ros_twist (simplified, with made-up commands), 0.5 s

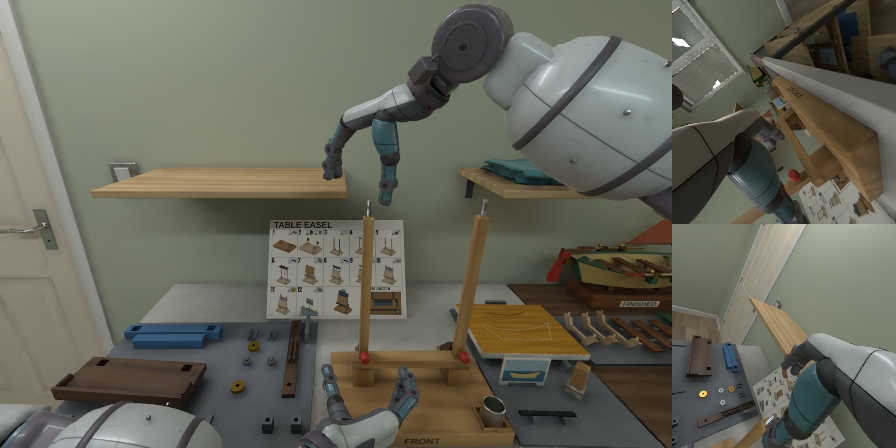R 772 -38 1275, 15 15 -98, 68 70 22, 100, tips 21 -2 153, 34 118 155, 10 118 155. L 688 -54 922, 100 -4 0, 4 100 9, 119, tips 21 13 152, 33 -130 154, 9 -129 155. Base. Head 0 20. Camera 242 0 1390, 94 0 -34, 0 -100 0

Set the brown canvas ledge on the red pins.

right_twist: {linear: {x: -0.026, y: -0.110, z: 0.009}, angular: {x: 0.00, y: 0.00, z: 0.04}}
right_gripper: {position: 0.100}
right_thumb: {thumb_x: 0.000, thumb_y: 0.000, thumb_z: 0.000}
right_index: {index_x: 0.000, index_y: 0.000, index_z: 0.000}
right_middle: {middle_x: 0.000, middle_y: 0.000, middle_z: 0.000}
left_twist: {linear: {x: -0.007, y: 0.111, z: -0.004}, angular: {x: -0.20, y: 0.20, z: 0.21}}
left_gripper: {position: 0.113}
left_thumb: {thumb_x: 0.000, thumb_y: -0.009, thumb_z: 0.002}
left_index: {index_x: 0.000, index_y: 0.010, index_z: 0.001}
left_middle: {middle_x: 0.000, middle_y: 0.007, middle_z: -0.002}
cmd_vel: {linear: {x: 0.000, y: 0.000}, angular: {z: 0.000}}
head: {pan: 0.00, tilt: 0.00}
